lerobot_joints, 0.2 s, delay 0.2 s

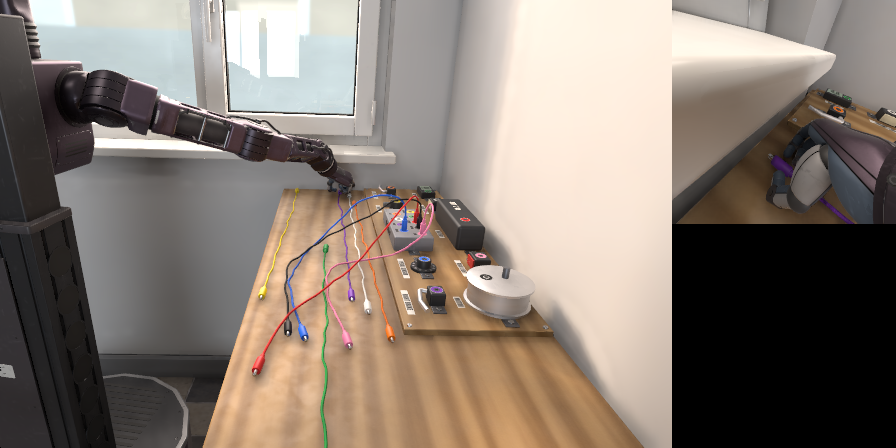R joints 54 56 -57 40 50 -38 76, 576 -586 5, 41 12 -90, 31 -95 1, 11, tips 15 23 90, 14 56 91, 6 36 63, -8 34 56, -18 33 50. Torso joints 614. Base. Camera -790 -745 420, 93 11 -36, 13 -99 3
{"j1.pos": 54.1, "j2.pos": 56.3, "j3.pos": -56.6, "j4.pos": 40.4, "j5.pos": 49.7, "j6.pos": -37.8, "j7.pos": 75.7, "grip.pos": 14, "thumb_x.pos": 14.6, "thumb_y.pos": 22.5, "thumb_z.pos": 90.3, "index_x.pos": 14.4, "index_y.pos": 56.1, "index_z.pos": 91.3, "middle_x.pos": 5.6, "middle_y.pos": 36.5, "middle_z.pos": 62.9, "ring_x.pos": -8.4, "ring_y.pos": 34.3, "ring_z.pos": 56.4, "little_x.pos": -18.2, "little_y.pos": 33.1, "little_z.pos": 50.1, "t1.pos": 613.6, "forward.pos": 0.0, "left.pos": 0.0, "turn_left.pos": 0.0}

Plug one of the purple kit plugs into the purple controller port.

{"j1.pos": 51.7, "j2.pos": 57.7, "j3.pos": -56.6, "j4.pos": 45.2, "j5.pos": 47.6, "j6.pos": -38.5, "j7.pos": 80.6, "grip.pos": 15, "thumb_x.pos": 14.0, "thumb_y.pos": 21.8, "thumb_z.pos": 90.1, "index_x.pos": 14.7, "index_y.pos": 56.2, "index_z.pos": 91.3, "middle_x.pos": 5.6, "middle_y.pos": 36.7, "middle_z.pos": 62.3, "ring_x.pos": -8.4, "ring_y.pos": 34.5, "ring_z.pos": 55.5, "little_x.pos": -18.0, "little_y.pos": 33.2, "little_z.pos": 50.1, "t1.pos": 613.5, "forward.pos": 0.0, "left.pos": 0.0, "turn_left.pos": 0.0}
